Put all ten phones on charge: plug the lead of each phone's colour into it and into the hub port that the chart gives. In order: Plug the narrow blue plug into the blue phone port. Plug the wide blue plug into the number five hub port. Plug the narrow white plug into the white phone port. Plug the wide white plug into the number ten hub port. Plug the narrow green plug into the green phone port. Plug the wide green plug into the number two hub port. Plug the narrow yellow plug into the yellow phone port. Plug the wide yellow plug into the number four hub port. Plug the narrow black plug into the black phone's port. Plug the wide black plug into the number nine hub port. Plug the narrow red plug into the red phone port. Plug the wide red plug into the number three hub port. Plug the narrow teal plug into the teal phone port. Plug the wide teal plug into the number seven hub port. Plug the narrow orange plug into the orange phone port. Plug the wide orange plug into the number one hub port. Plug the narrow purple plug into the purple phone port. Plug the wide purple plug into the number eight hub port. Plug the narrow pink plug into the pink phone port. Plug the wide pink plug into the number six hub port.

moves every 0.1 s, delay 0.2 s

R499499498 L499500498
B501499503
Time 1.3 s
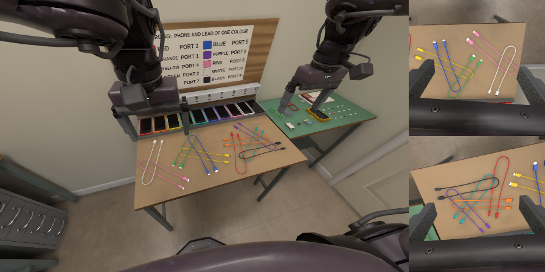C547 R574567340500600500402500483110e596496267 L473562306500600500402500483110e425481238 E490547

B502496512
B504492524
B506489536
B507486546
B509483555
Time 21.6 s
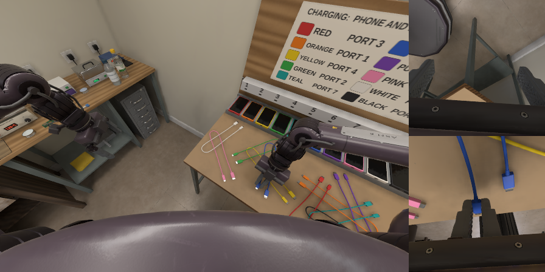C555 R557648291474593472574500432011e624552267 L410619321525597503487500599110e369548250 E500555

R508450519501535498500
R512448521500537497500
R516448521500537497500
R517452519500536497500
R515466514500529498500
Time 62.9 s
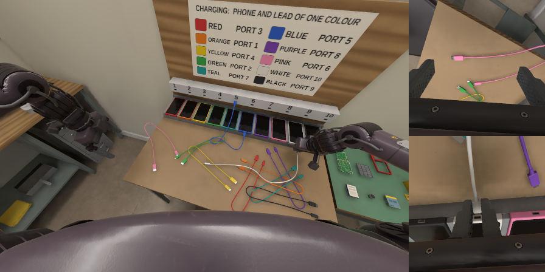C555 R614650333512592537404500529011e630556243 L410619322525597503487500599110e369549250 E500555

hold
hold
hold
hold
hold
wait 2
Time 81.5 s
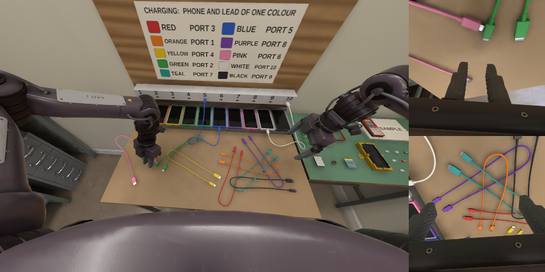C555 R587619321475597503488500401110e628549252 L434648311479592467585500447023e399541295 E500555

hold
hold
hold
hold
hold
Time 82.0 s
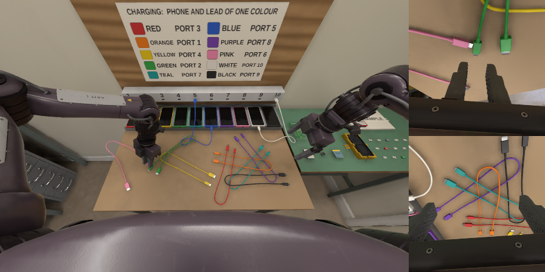C555 R587619321475597503488500401110e629549250 L434649311479592467585500447023e401542297 E500555

L499508498500501500497
R499499499 L498517497500502500500
L497519495
L496516493
L495513491501500500500
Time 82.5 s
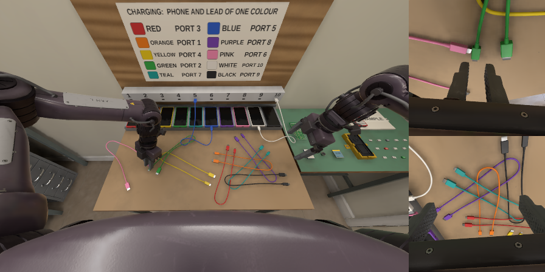C555 R587619321475597503488500401110e629549250 L433653311478592467584500445020e402544298 E500555

L495510491
L500506499
L505502507
L507499510
L506499508
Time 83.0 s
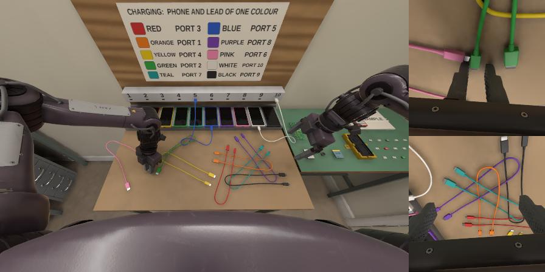C555 R587619321475597503488500401110e629549250 L433659309478592467584500445020e402547298 E500555

L503501504
L500502501
hold
hold
L499501500500500500480
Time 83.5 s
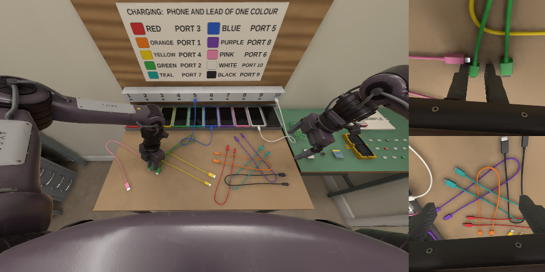C555 R587619321475597503488500401110e629549250 L435659312478592467584500445020e405548300 E500555

hold
hold
hold
hold
hold
hold
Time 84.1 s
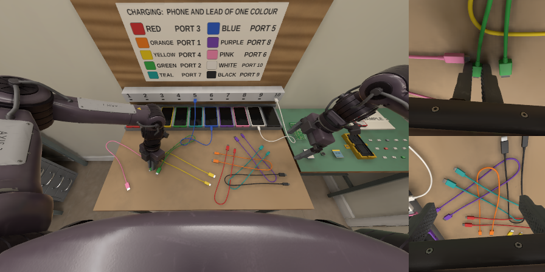C555 R587619322475597503488500401110e629549250 L435659312478592467584500445011e405548301 E500555

hold
L503495506
L507489512501499500500
L509482512500494500500
L508476509500488500500
L508471505500483499500e500482498
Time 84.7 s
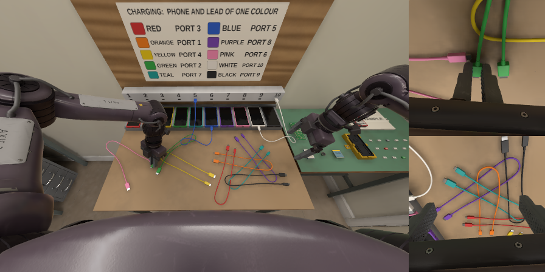C555 R587619321475597503488500401110e629549250 L437656315479592467585500447011e407547301 E500555

L510467502501480499500e497476495
L514462499501478500500e496474493
L517458498501475500500e494475491
L520452498501473499500e492472487
L523447499501471499500e492472485
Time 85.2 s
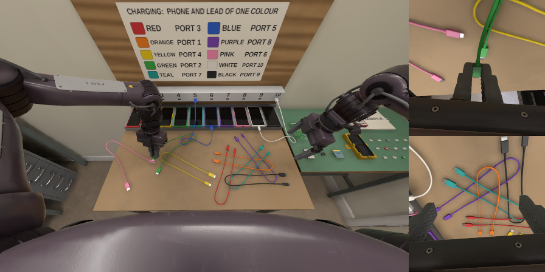C555 R587619321475597503488500401110e629549250 L444638318492593463598501481011e405536298 E500555

L524445500502470500500e492473483
L523445502502470501500e494472482
L521444504501469500500e495476483
L520444505501469500500e497477483
L519444506502469501500e500476483
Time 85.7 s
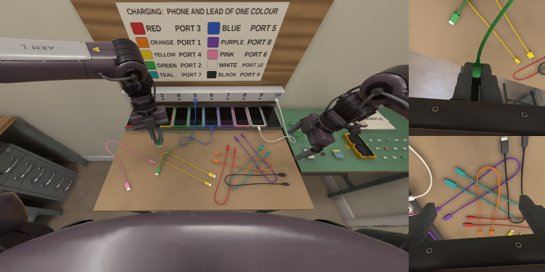C555 R587619321475597503488500401110e629549250 L457608319512594469593500537011e399521289 E500555

L518446508502468502500e502478484
L517459510501466501500e500489490
L515476511500465500500e496501497
L513498513500464499500e492512503
L511517514500463499500e491519506
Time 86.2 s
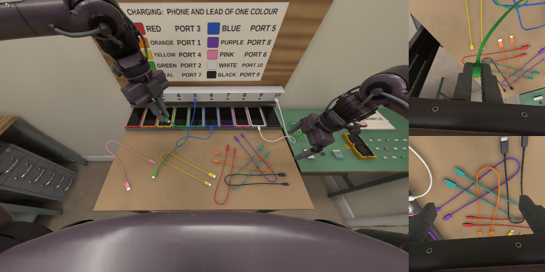C555 R587619322475597503488500401110e629549250 L468581324525595484553500585011e397510280 E500555

L509532515500463498500e490526509
L507540515500463498500e491529511
L505543516500463498500e494527511
L502543516501463498500e496524510
L499543516502463498500e499522510
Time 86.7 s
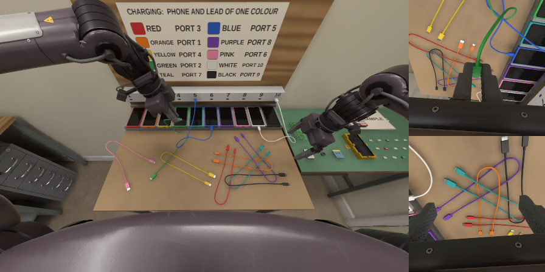C555 R587619321475597503488500401110e629549250 L474595333532595504485501599011e393520282 E500555

L496544516502463498500e503521512
L493544515502463498500e506519513
L491544513502463499500
L488544511502463499500
L485545511502463499500
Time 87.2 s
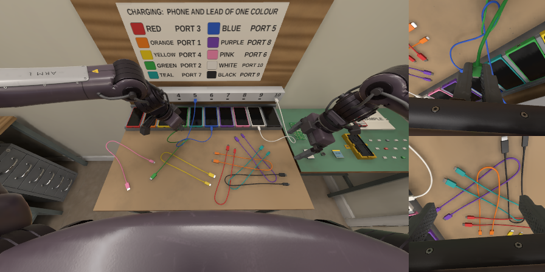C555 R587619321475597503488500401110e629549250 L473620342524593527424500565011e393532288 E500555

L484546511502464500500e518524518
L484546513502467500500e523523520
L488538520502478500500
L494527527501490500500
L497515527
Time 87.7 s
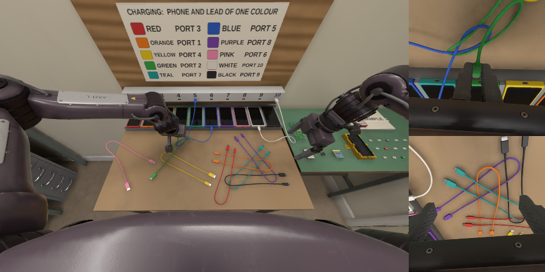C555 R587619321475597503488500401110e629549250 L465645350502592539400500504011e401545298 E500555

L498505522500499500500
L499499511
L499499502
L499499499
hold
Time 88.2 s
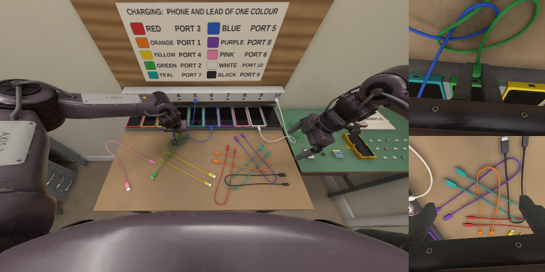C555 R587619321475597503488500401110e629549249 L464651361500592539400500499011e407550301 E500555

L499499500
L498500503
L498500505
L498500505
L499499504
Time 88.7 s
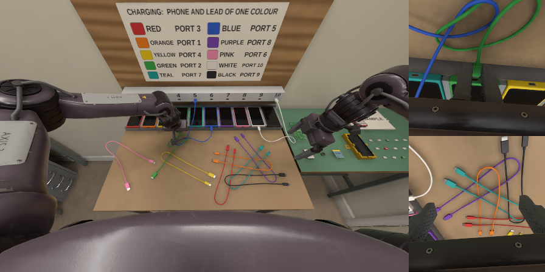C555 R587619321475597503488500401110e629549250 L464651362499592539400500499011e407551302 E500555

L499499504
L499499505501500500500
L499499507
L499499509e505499503
L499499511e505499503
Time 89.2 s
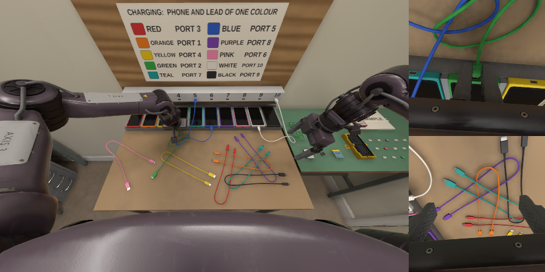C555 R587619322475597503488501401110e629549250 L464651365499592539400500499011e408551303 E500555

L499499512e504499503
L499499513
hold
hold
hold
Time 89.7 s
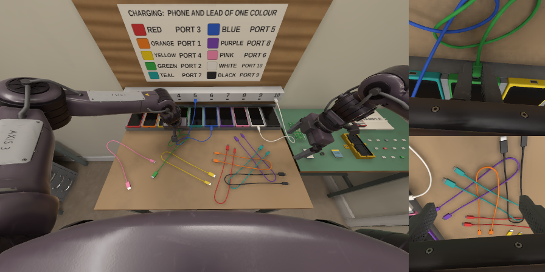C555 R587619322475597503488501401110e629549252 L464651366499593537400499499011e410551305 E500555

L499499509
L499499506
L499499502
L499499499
L499499496
L499499493
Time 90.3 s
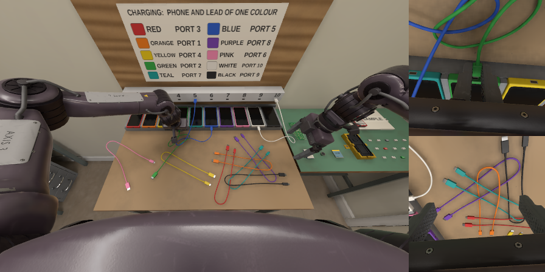C555 R587619322475597503488500401110e629549251 L464651364499592539400500499011e409550303 E500555

L499499493
hold
hold
hold
L499498501
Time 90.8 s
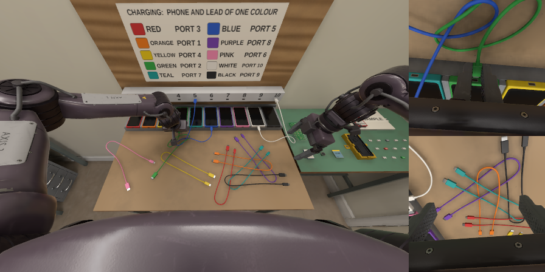C555 R587619321475597503488500401110e629549250 L464651362499592540400500499011e407550302 E500555

L499498502
L500498503
L500499503
L499499503
L499499504
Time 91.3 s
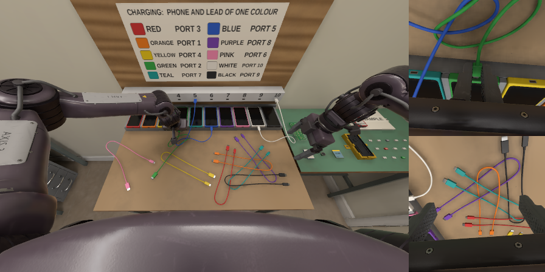C555 R587619321475597503488500401110e629549250 L464650363499592540400500499011e408550302 E500555

L498499505
L498498507501500500500
L498498509
L498498510
L498498509
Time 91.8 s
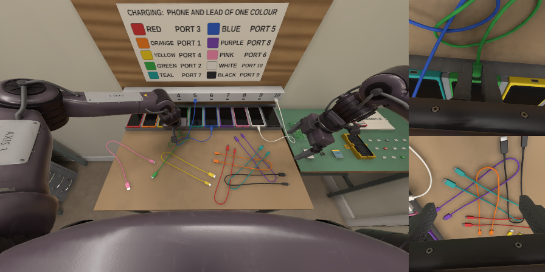C555 R587619322475597503488501401110e629549251 L464651365500593538400500500011e409551303 E500555

hold
hold
hold
L498498503
L498498501502499500512
hold
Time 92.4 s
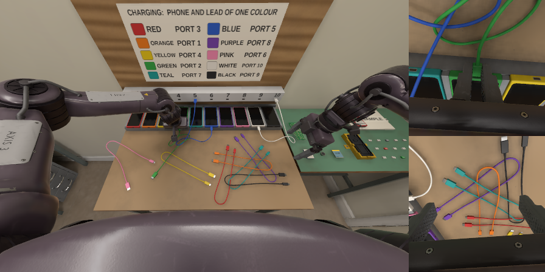C555 R587619322475597503488500401110e629549251 L464651366500593538400500500011e409551303 E500555

L498498500
hold
L498498501
hold
L499497498
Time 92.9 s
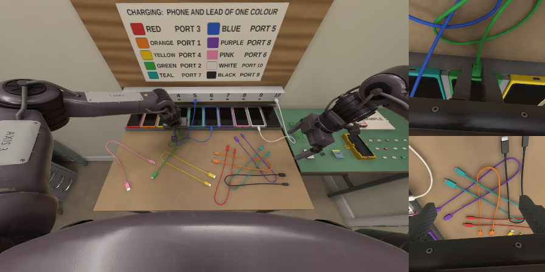C555 R587619321475597503488500401110e629549250 L464651366499592539400500499019e409551302 E500555

L499488495e499492499
L499477490500501500500e495486497
L500467481500503500500e489482493
L503464474500506500500e484483489
L509473476500519500500e483486488
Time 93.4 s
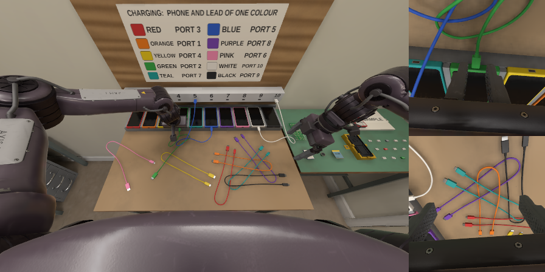C555 R587619321475597503488500401110e629549249 L464645364500592540400500499023e407547301 E500555

L513488478500532500500e482492487
L515498480500537500500e485497489
L515504481499538500500e489501492
L514505479499539500500e492501494
L511505476500539500500e493498494
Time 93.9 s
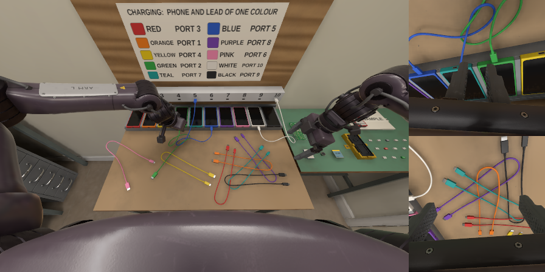C555 R587619321475597503488500401110e629549250 L469634352516592536409500541023e397541295 E500555

L508505474500538499500e496498496
L505505472500538500500e496499497
L502506471500538500500e499497499
L499506470500538500503e502496501
L495505469500538500500e502498501
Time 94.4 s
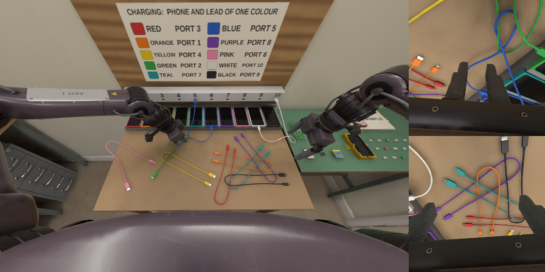C555 R587619321475597503488500401110e629549250 L476637339536592515461500592023e394540291 E500555

L492505469500539500500e502501502
L489505470500538500500e505500504
L486505471500538500500e506502505
L482506472500538500500e508501506
L479506474500538500500e507502506
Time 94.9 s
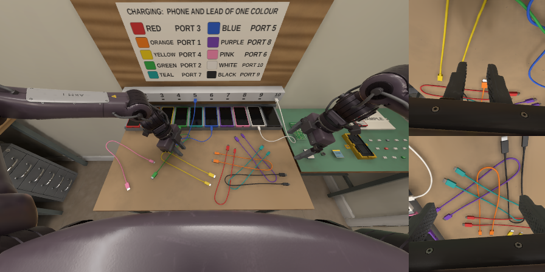C555 R587619321475597503488500401110e629549250 L473640322537592487533500594026e394538292 E500555

L477505477500539500500e508503507
L475506478500539500500e511504508
L473506482500538500500e508504507
L472505485500538500500e511501508
L471505489500538501500
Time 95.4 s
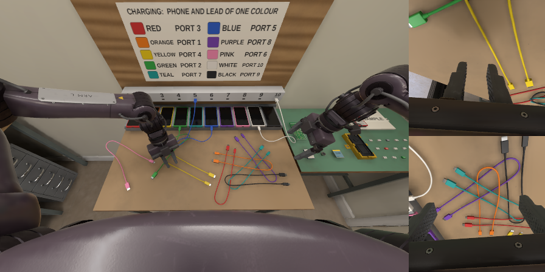C555 R587619321475597503488500401110e629549250 L462644309518592465588500547026e397540294 E500555

L471505492501538501500
L473505495501537500500
L475505498500534500500
L481504500500526500500
L487502501500518500500
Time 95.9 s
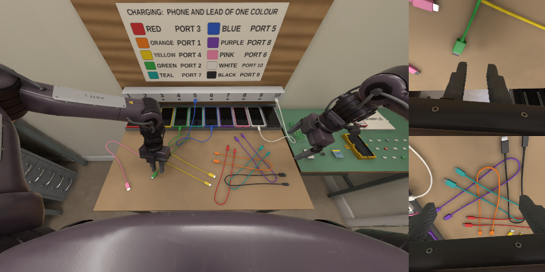C555 R587619321475597503488500401110e629549250 L446647303490592462597500476026e403537298 E500555

L493501500500510500500
L497500499
hold
hold
L499511499500499500500
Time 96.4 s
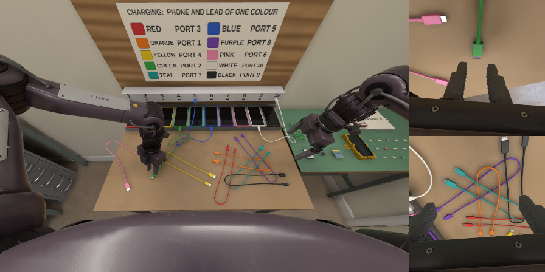C555 R587619321475597503488500401110e629549250 L440648304480592467585500448026e406535299 E500555

L499523498500498500500e502522505
L499524498e500524504
L499520499e503516504
L500513499501499500500e503510503
L500506499e500508501
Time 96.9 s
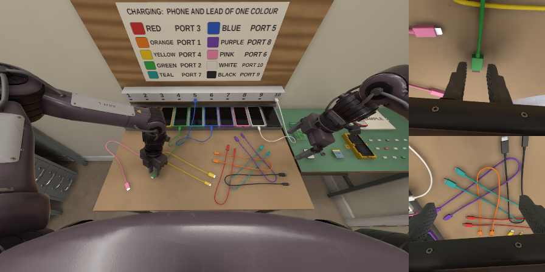C555 R587619321475597503488500401110e629549250 L440657303480592466586500450026e406542300 E500555

Le499505500
hold
L499501499500500499503
L499501499500500500474
hold
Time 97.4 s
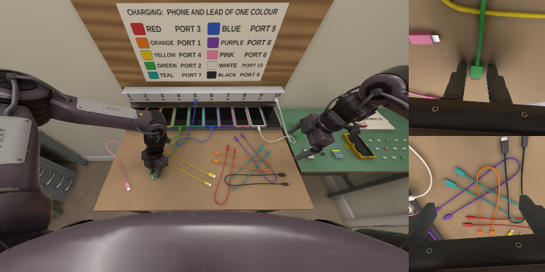C555 R587619322475597503488500401110e629549250 L440660304480592466587500450026e406545301 E500555

hold
L500501499
hold
hold
hold
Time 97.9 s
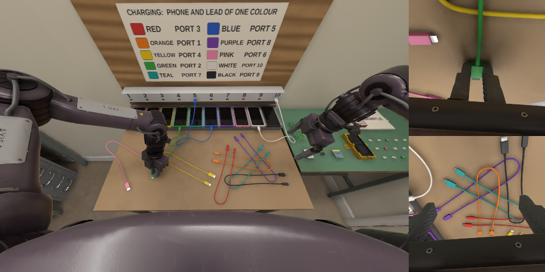C555 R587619322475597503488500401110e628549250 L440660304480592466587500450015e406545301 E500555

hold
hold
L499488499500491500500
L500476499500482500500
L504472499500474500500
L508475501500468500500
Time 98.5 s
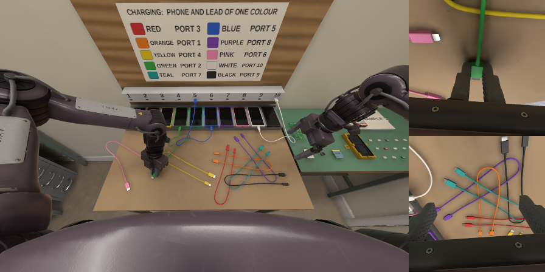C555 R587619322475597503488500401110e629549250 L440658304482592465589500455015e404545300 E500555

L510481506500464500500
L512486510500462499500
L512489514500462499500
L511490518500462500500e486504488
L510490520500461500500e489503488
